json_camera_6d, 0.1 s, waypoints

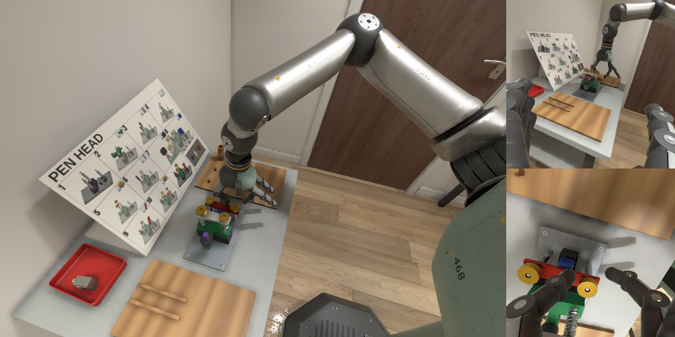R -47 88 666, -8 67 74, 99 -1 11, 34, tips 0 -27 145, 23 102 130, 0 25 147, -23 103 129. L -76 375 217, -8 -70 71, 100 -5 5, 126, tips 0 76 145, 23 -74 147, 0 -74 147, -23 -74 147. Base. Camera 642, 7 -66 -74
{"right": {"position": [-0.047, 0.088, 0.666], "rotation": [-0.082, -0.744, 0.663, 0.994, -0.008, 0.113], "gripper": 0.034, "thumb": [0.000, -0.027, 0.145], "index": [0.023, 0.102, 0.130], "middle": [0.000, 0.025, 0.147], "ring": [-0.023, 0.103, 0.129]}, "left": {"position": [-0.076, 0.375, 0.217], "rotation": [-0.002, -0.713, -0.701, 0.997, -0.055, 0.053], "gripper": 0.126, "thumb": [0.000, 0.076, 0.145], "index": [0.023, -0.074, 0.147], "middle": [0.000, -0.074, 0.147], "ring": [-0.023, -0.074, 0.147]}, "base": [0.000, 0.000, 0.000]}

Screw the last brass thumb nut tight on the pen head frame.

{"right": {"position": [-0.051, 0.100, 0.655], "rotation": [-0.355, -0.715, 0.602, 0.932, -0.218, 0.291], "gripper": 0.033, "thumb": [0.000, -0.026, 0.145], "index": [0.023, 0.102, 0.130], "middle": [0.000, 0.025, 0.147], "ring": [-0.023, 0.102, 0.129]}, "left": {"position": [-0.077, 0.377, 0.216], "rotation": [-0.002, -0.714, -0.701, 0.998, -0.044, 0.042], "gripper": 0.126, "thumb": [0.000, 0.076, 0.145], "index": [0.023, -0.074, 0.147], "middle": [0.000, -0.074, 0.147], "ring": [-0.023, -0.074, 0.147]}, "base": [0.000, 0.000, 0.000]}
